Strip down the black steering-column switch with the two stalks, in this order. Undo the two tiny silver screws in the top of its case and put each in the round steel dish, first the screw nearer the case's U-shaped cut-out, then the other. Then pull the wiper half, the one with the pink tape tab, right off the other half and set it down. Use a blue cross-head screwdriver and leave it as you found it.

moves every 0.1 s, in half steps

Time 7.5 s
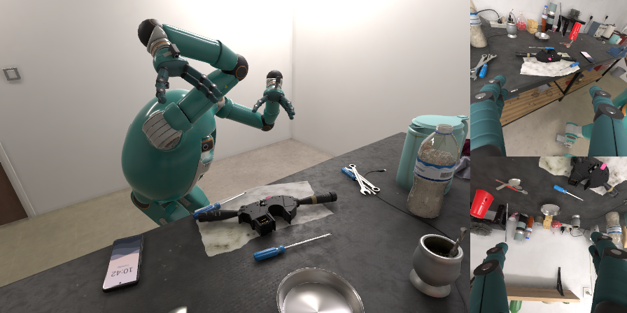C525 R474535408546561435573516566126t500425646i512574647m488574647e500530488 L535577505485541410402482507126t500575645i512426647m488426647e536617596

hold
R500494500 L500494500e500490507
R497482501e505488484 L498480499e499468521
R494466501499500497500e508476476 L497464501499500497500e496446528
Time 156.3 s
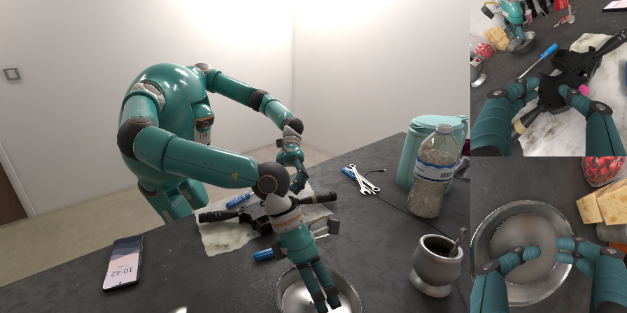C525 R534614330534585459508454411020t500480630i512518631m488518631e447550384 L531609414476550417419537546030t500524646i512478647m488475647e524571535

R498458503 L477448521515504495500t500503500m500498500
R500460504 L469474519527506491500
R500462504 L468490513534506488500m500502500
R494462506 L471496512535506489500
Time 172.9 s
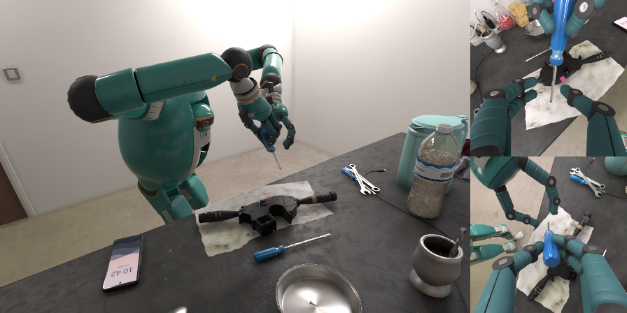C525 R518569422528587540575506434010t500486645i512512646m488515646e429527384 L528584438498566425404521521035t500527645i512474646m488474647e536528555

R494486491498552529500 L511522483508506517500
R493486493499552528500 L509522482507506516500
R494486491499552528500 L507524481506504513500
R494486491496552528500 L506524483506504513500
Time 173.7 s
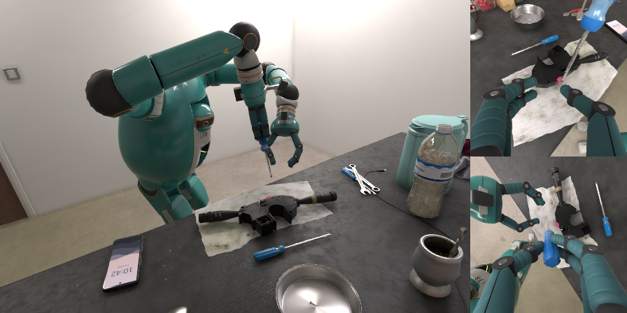C525 R515563418514598517501517402010t500486645i512512646m488515646e438525385 L531594430481571432404500528035t500527645i512474646m488474647e534545544

R493486493489554517500e520486506 L497522479
R493488493489556517500e524484508 L496522481
R494488491489556517500 L496522481
R494498491490550515500 L494522480
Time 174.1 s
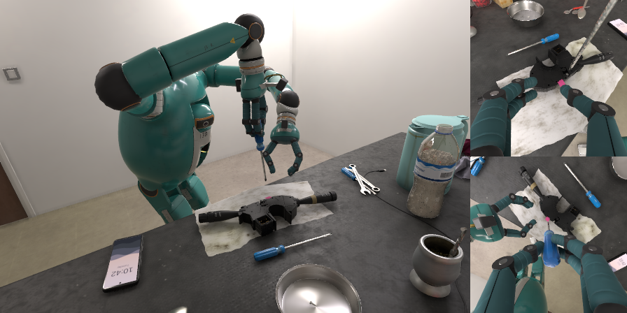C525 R513561415506600505459507409010t500486645i512512646m488515646e443523387 L529599426480571432404499528035t500527645i512474646m488474647e532549539

R495506492491542514500 L494520480
R498506496495524508500 L497512489
L499504497
hold
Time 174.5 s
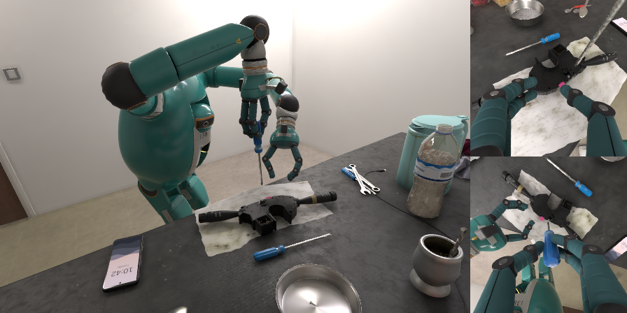C525 R513561414500600500441500419010t500486645i512512646m488515646e446523387 L529602423480571432404500528035t500527645i512474646m488474647e530551537

R498500499500500500500 L500500500
R498502499 L501500498t500496500i500504500m500505500
R500506500 L498504492t500495500i500505500m500506500
R500512500 L497510486
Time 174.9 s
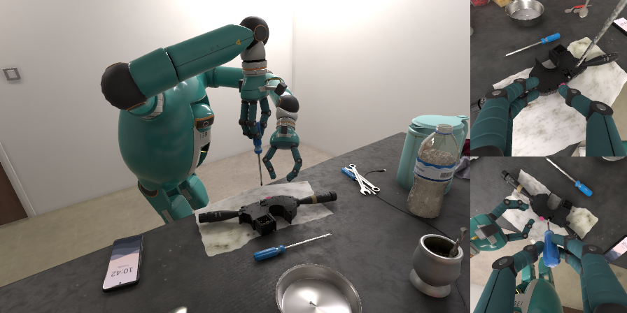C525 R512562414500600500441500419010t500486645i512512646m488515646e445523387 L528603422480571432404500528028t500523645i512478646m488478647e529551536

R498514499 L496512483t500495500i500505500m500506500
R498512499 L496510483t500495500i500505500m500506500
R497512501 L495510482t500495500m500506500
R497514501 L496510483t500495500i500505500m500506500
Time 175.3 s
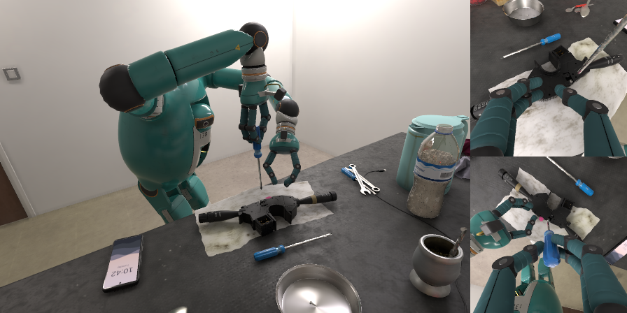C525 R512565414500600500441500419010t500486645i512512646m488515646e444524387 L528605418480571432404499528017t500518645i512483646m488485647e527553532

R498514499 L496512483t500495500i500505500m500506500
R498512499 L496512483t500495500m500505500
R498512499 L496512483t500495500i500505500
R498512499 L497512486t500499500i500501500
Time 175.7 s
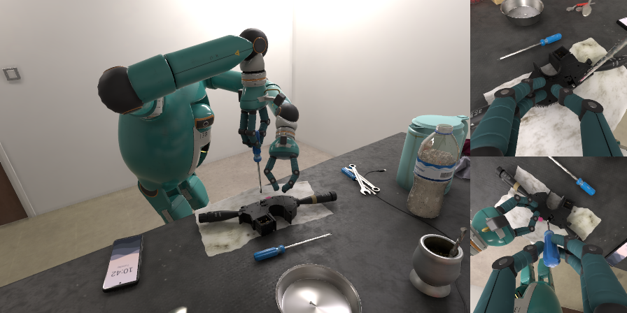C525 R512568414500600500441500419010t500486645i512512646m488515646e444524387 L527607415480571432404500528007t500512645i512487646m488490647e523555528

R498514499 L498514492500500500500t500496498i500504499m500504498
R498512499 L500516496t500499500i500503500m500501500
R500506500 L501512498t500497499i500502499m500503499
R500502500 Lt500494498i500504498m500504498
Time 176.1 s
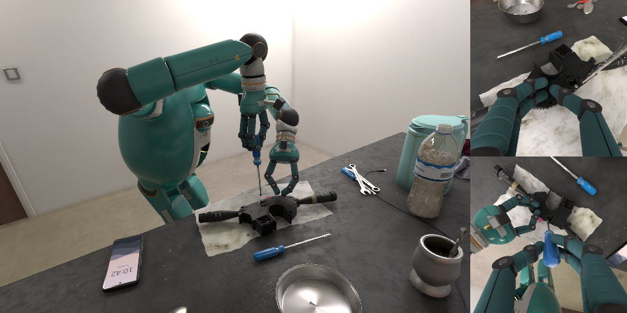C525 R511570414500600500441500419010t500486645i512512646m488515646e443525386 L527610414480571432404499528001t500509644i512491646m488493646e522557526

Lt500492496i500506497m500506497
Lt500502501i500499501m500497501
Lt500505503
L500504500i500497502
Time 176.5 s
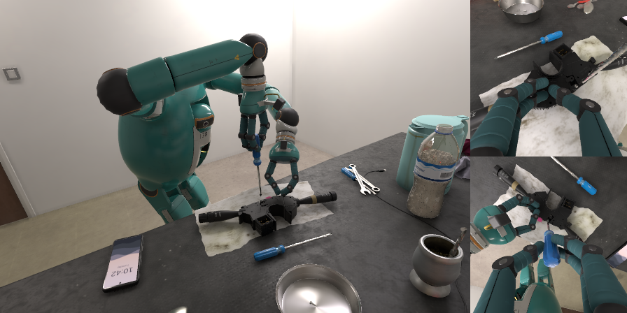C525 R511571414500600500441500419010t500486645i512512646m488515646e443525386 L527610414480571432404500528001t500509645i512491646m488492646e522557526

L500508500
L500510500
Rt500523489i500482492 L500508500
L500508500
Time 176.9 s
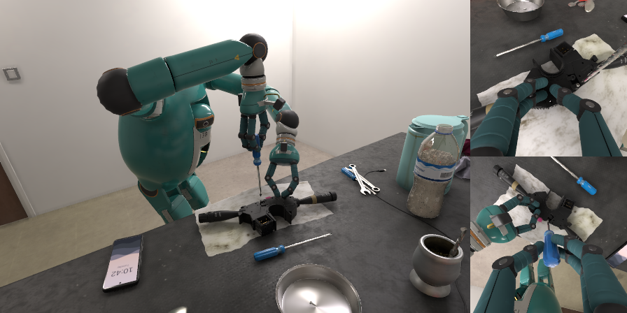C525 R511571414500600500441500419010t500486645i512512646m488515646e443525386 L527612414480571432404500528002t500510646i512491646m488491646e521558526

L499510502
L500500500
hold
L498500499
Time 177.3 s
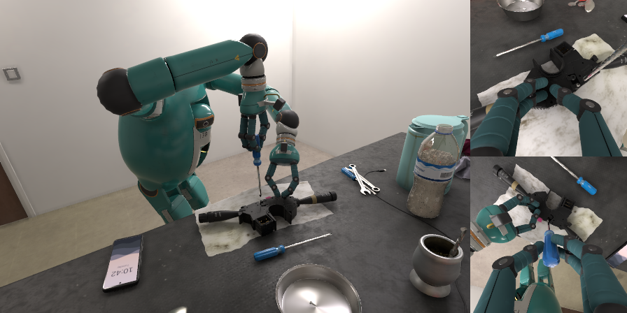C525 R511571414500600500441500419010t500486645i512512646m488515646e443525386 L527612414480571432404500528002t500510646i512491646m488491646e521558526

hold
Lm500499501
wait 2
L500504500
L500508500
hold
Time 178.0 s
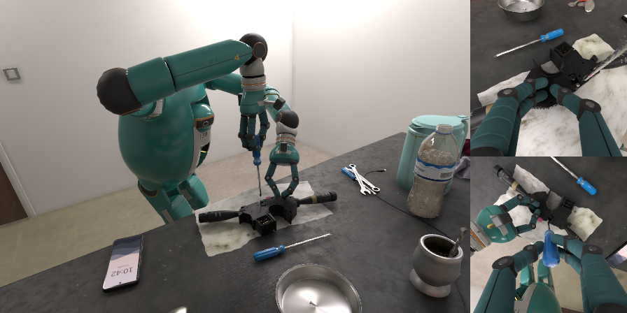C525 R511570414500600500441500419010t500486645i512512646m488515646e443525386 L527612414480571432404500528002t500510646i512491646m488491646e521558526

L497510501
Lm500498501
L499512502
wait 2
R503508499
R504516500
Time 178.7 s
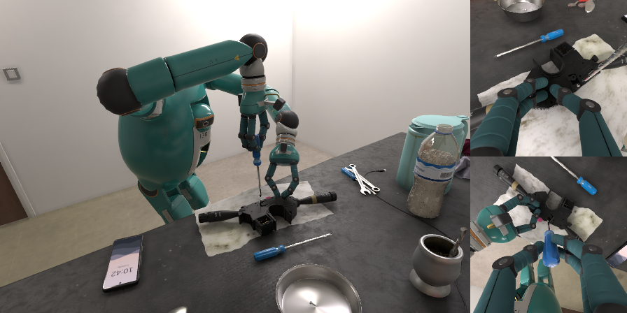C525 R511571414500600500441500419010t500486645i512512646m488515646e443525386 L527612414480570432404500528002t500510646i512491646m488492646e521559526

R504512500 Lm500497502
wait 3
Lm500496502
hold
R501498498
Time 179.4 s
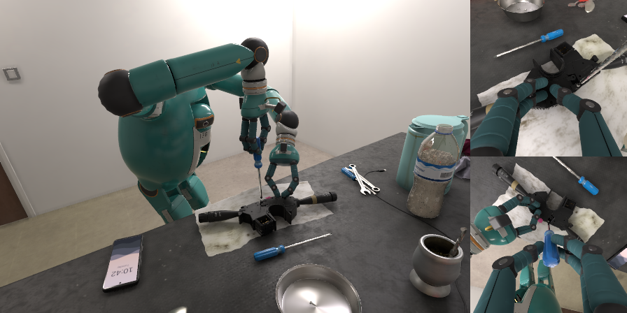C525 R512573414500600500441500419010t500486645i512512646m488515646e444526386 L527612414480570432404500528002t500510646i512491646m488491646e521559526

hold
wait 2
R503502499 Lm500496502
R503504499
hold
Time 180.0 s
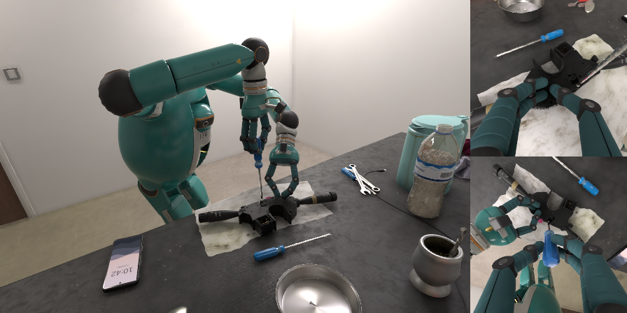C525 R512573414500600500441500419010t500486645i512512646m488515646e444526386 L527612414480570432404500528002t500510646i512491646m488491646e521559526

R500504500
R500506500
R501506498
R501500498 Lm500496502
Rt500523488i500483492m500477489
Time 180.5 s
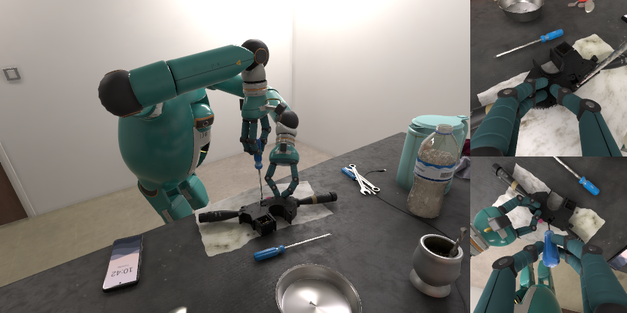C525 R512574414500600500441500419010t500486645i512512646m488515646e444526386 L527612414480570432404500528002t500510646i512491646m488491646e521559526

hold
hold
Lm500496503
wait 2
R501502498500488500500
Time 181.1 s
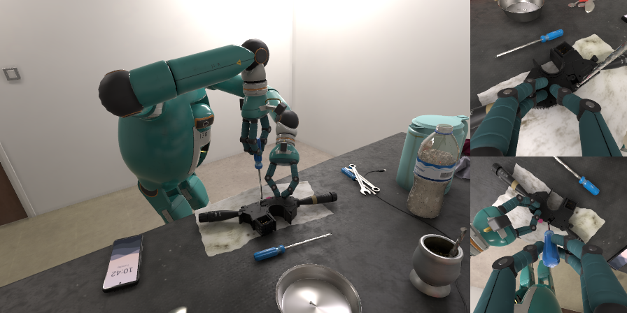C525 R512573414500600500441500419010t500486645i512512646m488515646e444526386 L527612414480570432404500528002t500510646i512491646m488491647e521559526

R502504497500476500500 Lm500495502
R501502498500490500500
R501502498500518500500
R502502501500534500500
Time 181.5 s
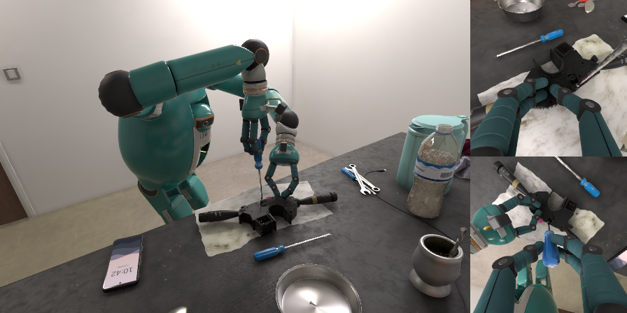C525 R512574414500600500441500419010t500486645i512512646m488515646e444526386 L527612414480570432404500528002t500510646i512491646m488491647e521559526

R502504501500536500500
R503504499500512500500
R501502498500484500500
R501502498500478500500
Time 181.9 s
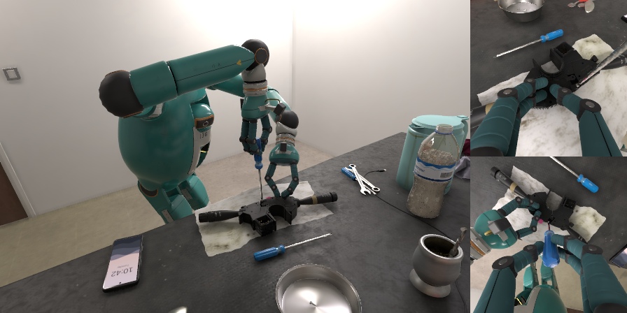C525 R512574414500600500437500422010t500486645i512512645m488515646e444526386 L527612414480570432404500528002t500510646i512491646m488490647e521559526

Lm500496501
hold
hold
R501504498500484500500
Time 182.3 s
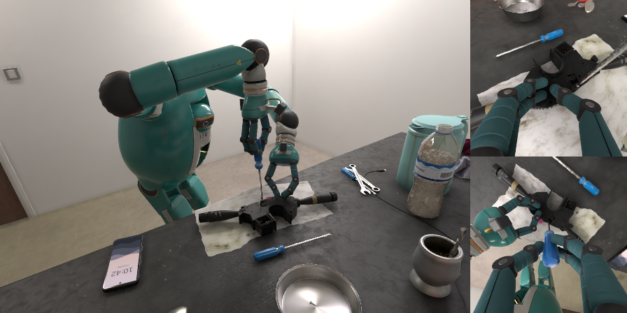C525 R512574414500600500441500419010t500486645i512512645m488515646e444527386 L527612414480570432404500528003t500510646i512491646m488490646e521559526

R500506496500468500500 Lm500496502
R500504496500462500500
R502504497500462500500
R502506497500460500500
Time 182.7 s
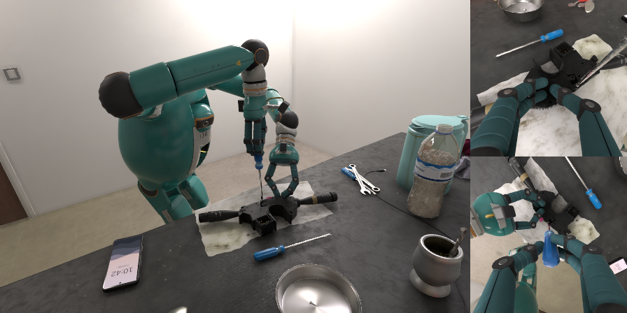C525 R512574414500600500463500407010t500486645i512512645m488515646e444527386 L527612414480570432404500528003t500510646i512491646m488490646e521559526

R502506497500460500500 Lm500497502
R502504497500460500500
R502506497499460502500
R501506498499462502500
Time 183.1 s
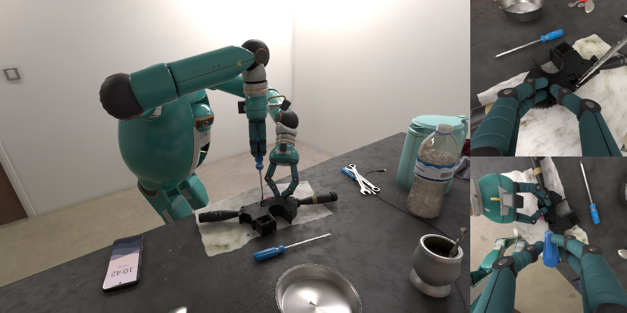C525 R513574413500600499496499400010t500486645i512512645m488515646e444528386 L527612414480570432404500528003t500510646i512491646m488490646e521559526

R501504498502464501500 Lm500497502
R501504498502476501500
hold
hold
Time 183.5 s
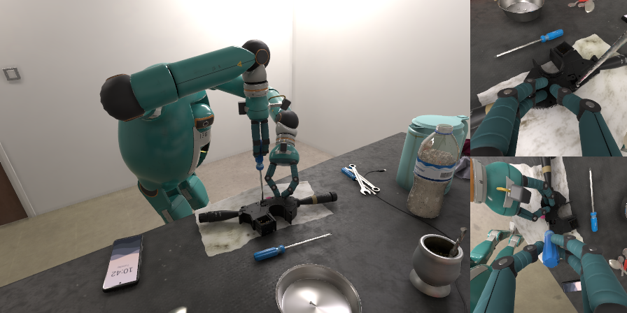C525 R513574413500600500509500400010t500486645i512512645m488515646e444528386 L527612414480570432404500528002t500510646i512491646m488491646e521559526

R501498498
R500492500
R499492502e494488501
R497498505e494488501
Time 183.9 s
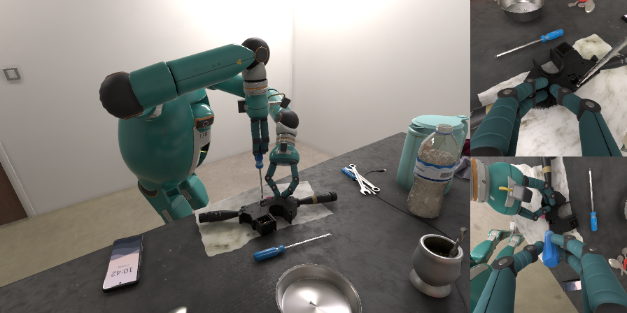C525 R512573413500600500509500400010t500486645i512512645m488515646e444527386 L527612414480570432404500528002t500510646i512491646m488491646e521559526

Re496498500
R500502500
hold
hold
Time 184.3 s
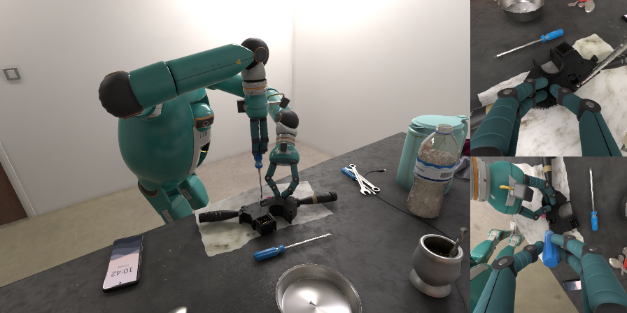C525 R512573414500600500509500400010t500486645i512512645m488515646e444527386 L527612414480570432404500528002t500510646i512491646m488491647e521558526

L497514501
hold
hold
L499512502
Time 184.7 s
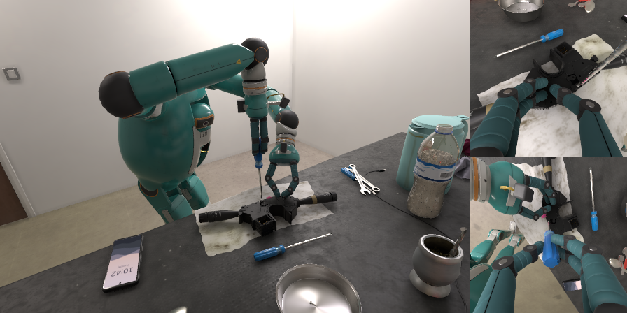C525 R512573414500600500509500400010t500486645i512512645m488515646e444527386 L527612414480570432404500528002t500510646i512491646m488491646e521559526

R501502498
R501504498 Lm500496503
R501506498
hold
R501504498 Lm500496502
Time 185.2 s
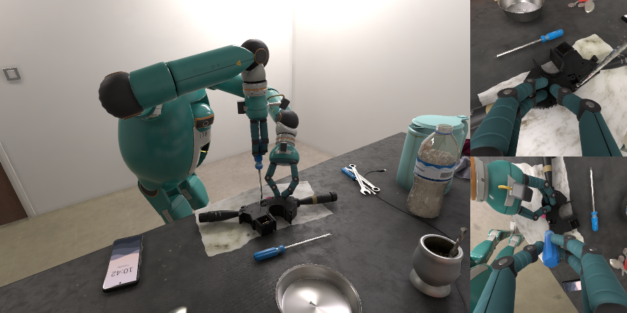C525 R512574414500600500509500400010t500486645i512512645m488515646e444527386 L527612414480570432404500528002t500510646i512491646m488491647e521558526

R501506498
R501508498
R501500498
Lm500496501
hold
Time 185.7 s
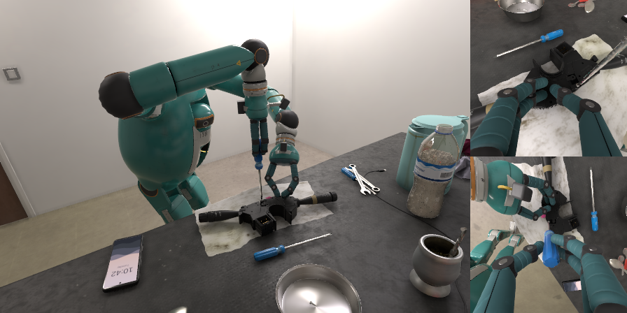C525 R512573414500600500509500400010t500486645i512512645m488515646e444527386 L527612414480570432404500528002t500510646i512491646m488491647e521559526

hold
R500500500
hold
R501504498
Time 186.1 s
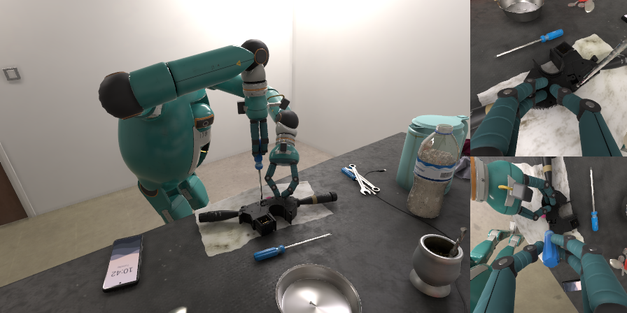C525 R512574414500600500509500400010t500486645i512512645m488515646e444527386 L527612414480570432404500528002t500510646i512491646m488490646e521559526

R501510498
R501512498500480500500
R503512499500444500500
R503510499499418502500
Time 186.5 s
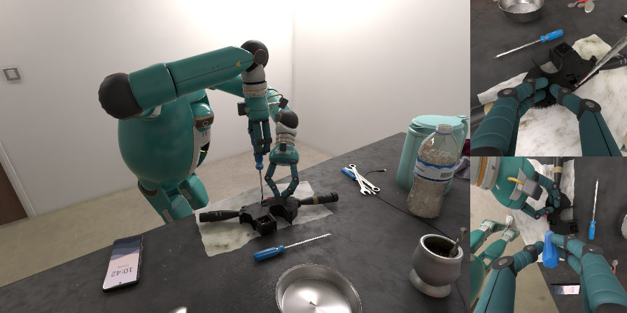C525 R512574414501600500535500406010t500486645i512512645m488514646e444528386 L527612414480570431404500528004t500510646i512491646m488488647e521559526

R503508499499408502500 Lm500499501
R503508499499406502500 Lm500500501
R503508499499408502500
R503508499501408503500 Lm500500501
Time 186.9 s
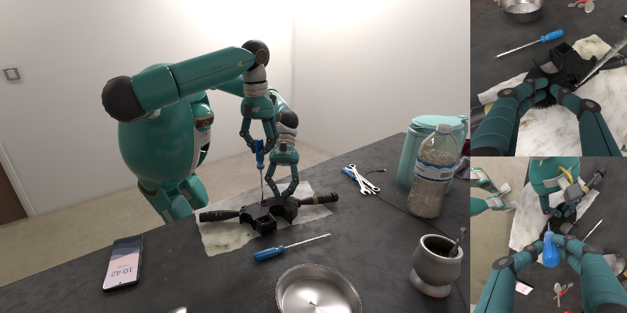C525 R513574414500600499586499449010t500486645i512512645m488514646e445529386 L527612414480570431404500528003t500510646i512491646m488489647e521559526

R501508498501406503500 Lm500500501
R501508498500406500500 Lm500501501
R500508500500408500500
R500508500501408503500 L497512501
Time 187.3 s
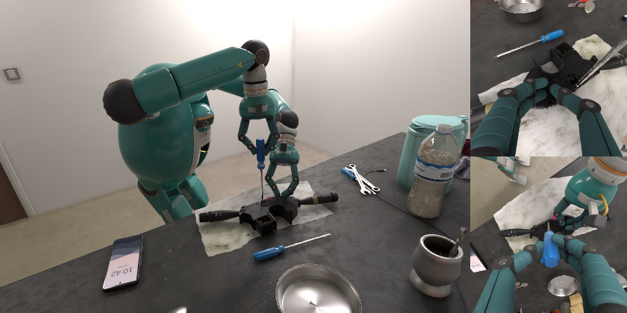C525 R513574414501600500599499515010t500486645i512512645m488514646e445530385 L527612414481570431404500528003t500510646i512491646m488490647e521559526

R500508500501406503500
R501506498499406502500 Lm500501500
R501506498500406500500
R500508500502408501500
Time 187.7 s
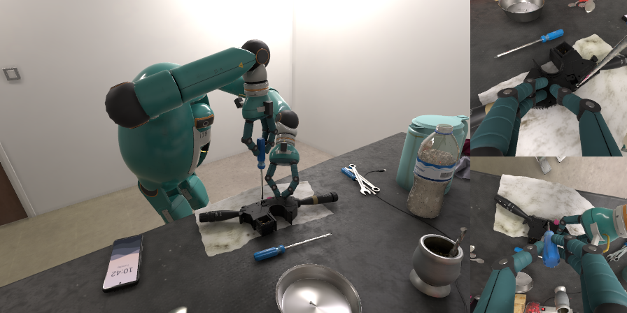C525 R513574414501600500567500574010t500486645i512512645m488514646e446532385 L527612414481570432404500528003t500510646i512491646m488490647e521558526

R498508499499408502500
R498508499499408502500
R500508500501408503500
R501508498501408503500 Lm500501500
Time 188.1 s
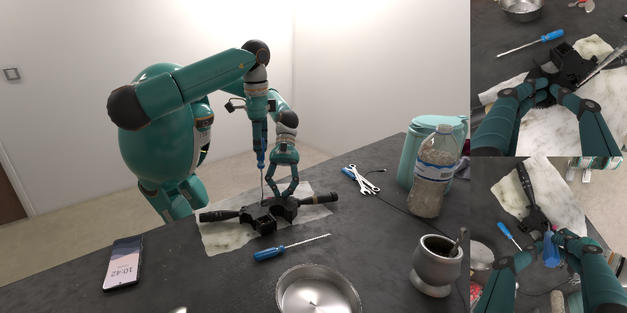C525 R513574414500600500506500600010t500486645i512512645m488514646e446534385 L527612414481570432404500528003t500510646i512491646m488490647e521558526

R501508498499406502500
R500508500500406500500 L497512501
R498508499499406502500
R498506499499406502500 Lm500501500
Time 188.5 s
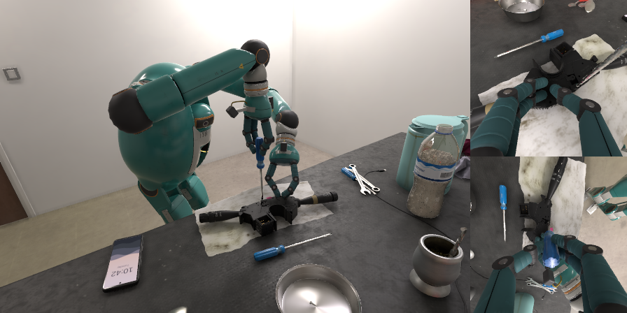C525 R513574414501600500449501586010t500486645i512512645m488514646e447535385 L527612414481570432404500528002t500510646i512491646m488490647e521558526

R500508500501408503500
R500508500501408503500
R499508497499408502500
R499508497499408502500
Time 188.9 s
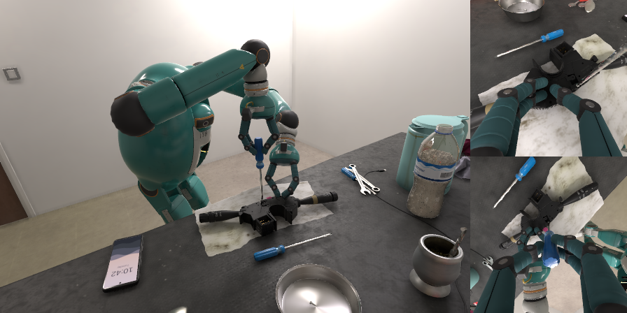C525 R513574414500600500404501527010t500486645i512512645m488514646e447537385 L527612414481570432404500528002t500510646i512491646m488491647e521559526

R500508500499406502500
R500508500499408502500 L497514501
R499508497501434503500
R499508497502470501500
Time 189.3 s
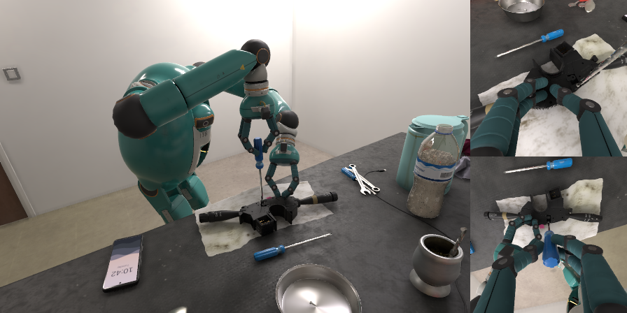C525 R513574414500600500404500473010t500486645i512512645m488514646e448538385 L527612414481570432404500528002t500510646i512491646m488491646e521559525

hold
hold
R501504498
R501502498499506502500
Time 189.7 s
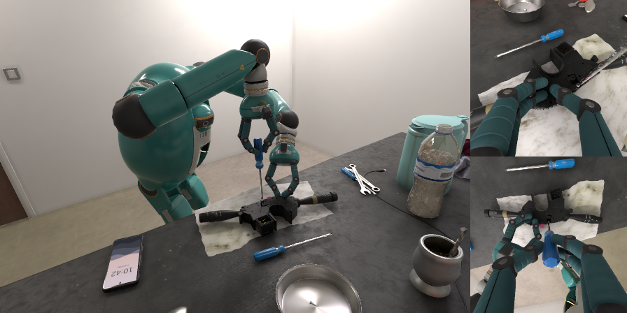C525 R513574414500600500404500472010t500486645i512512645m488514646e448538385 L527612414481570432404500528002t500510646i512491646m488491646e521559525

R501502498499542502500
R501502498500582500500
R498502499500600500500e496490500 L496512502m500500501
R498502499500604500500i500484493
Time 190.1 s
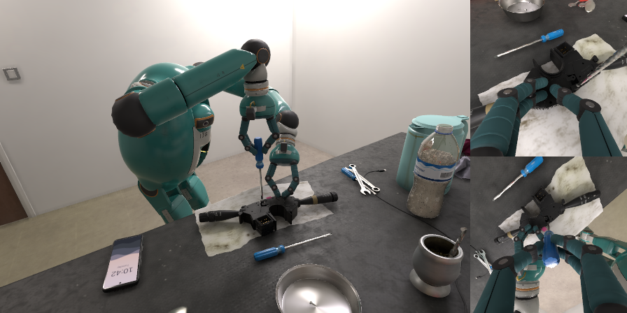C525 R513574414500600500405500531010t500486645i512511645m488515646e448537385 L527612414481570432404500528002t500510646i512491646m488491646e521559526

R501502498500604500500 Lm500500501
R501502498500606500500
R501502498500606500500
R500502500500604500500e497492501
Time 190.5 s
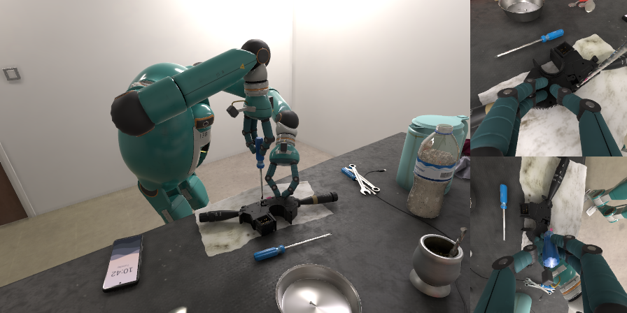C525 R513574414500600500455500589010t500486645i512511645m488515646e447536385 L527612414481570432404500528002t500510646i512491646m488491647e521559526

R500502500501604498500
R501502498501604498500
R501502498502604501500
R501502498502606501500
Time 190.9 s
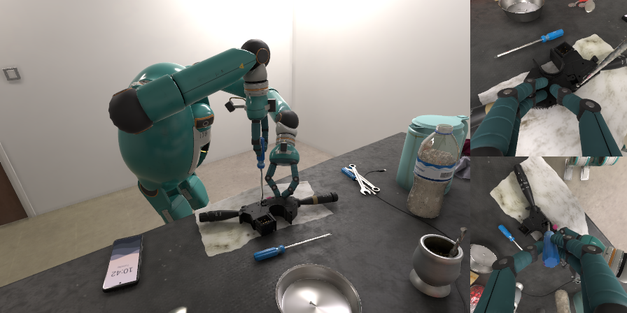C525 R513574414500600500531500595010t500486645i512511645m488515646e447535385 L527612414481570432404500528002t500510646i512491646m488491647e521559526

R500502500500606500500e497490501 L497514501
R500500500500604500500
R501502498500604500500
R501502498500604500500 Lm500499500
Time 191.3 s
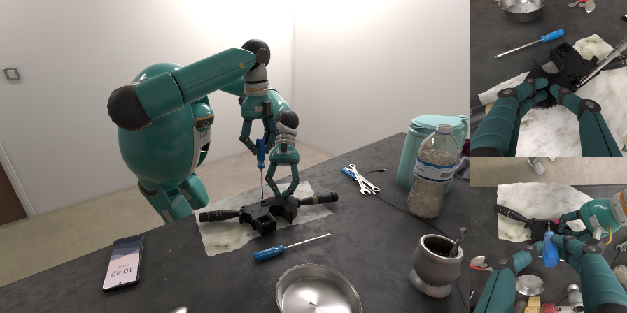C525 R513574414500600500589500546010t500486645i512511645m488515646e446534385 L527612414481570431404500528002t500510646i512491646m488491647e521559526

R501502498500604500500
R500502500503606499500
R501502498501606498500e493488500 Lm500500501
R501502498500604500500
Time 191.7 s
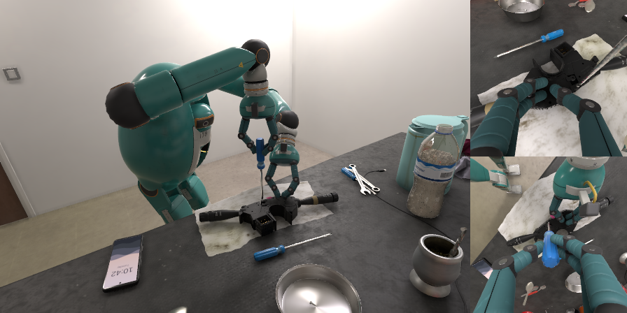C525 R513574414500600499595500470010t500486645i512511645m488515646e446532385 L527612414481570432404501528003t500510646i512491646m488490646e521559525

R500502500502604501500
R500502500502604501500
R501500498500604500500 Lm500501501
R501500498500604500500
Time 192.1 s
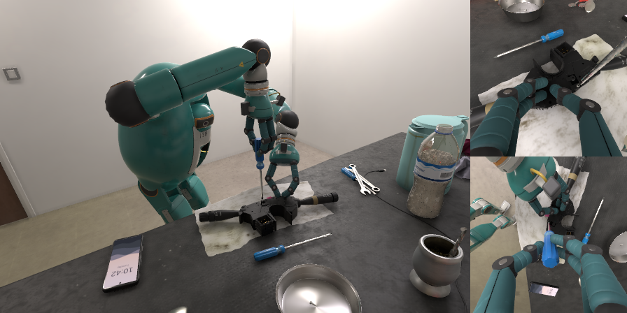C525 R513574414500600500547500412010t500486645i512511645m488515646e446531386 L527612414481570432404500528003t500510646i512491646m488490646e521559525

R500502500501604498500
R501502498501606498500
R501502498500606500500e497492501
R501500498500604500500
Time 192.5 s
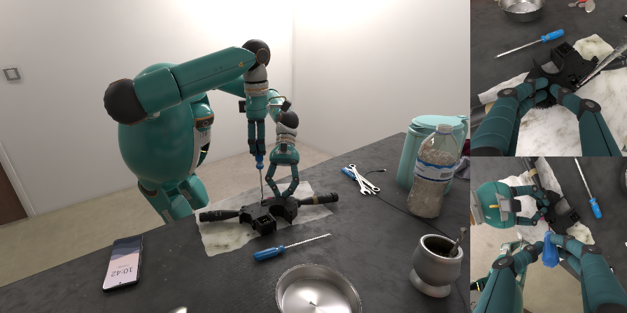C525 R513574414500600500480500402010t500486645i512511645m488515646e445530386 L527612414481570432404500528003t500510646i512491646m488490647e521559525

R500500500500604500500
R500502500500596500500
R501504498500560500500
R501508498500522500500 L496512502
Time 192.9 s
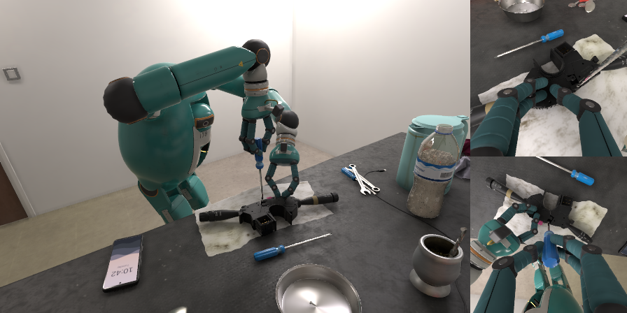C525 R513574414500600500425500433010t500486645i512511645m488515646e445530386 L527612414481570431404501528003t500510646i512491646m488490647e521559525

Ri500486494
hold
hold
R501508498500480500500 Lm500502500
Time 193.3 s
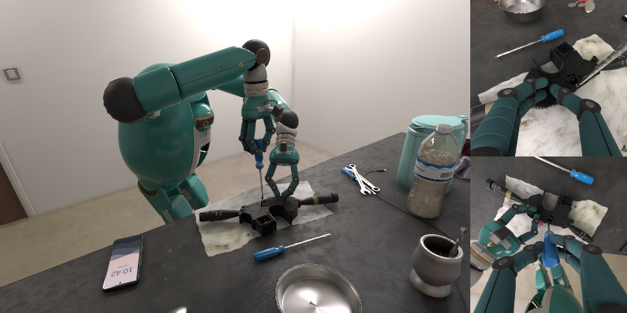C525 R513574414500600500425500433010t500486645i512511645m488515646e445530386 L527612414481570431404500528003t500510646i512491646m488490647e521559526

R501506498500444500500
R501506498500418500500
R501508498502408501500
R500508500499406502500
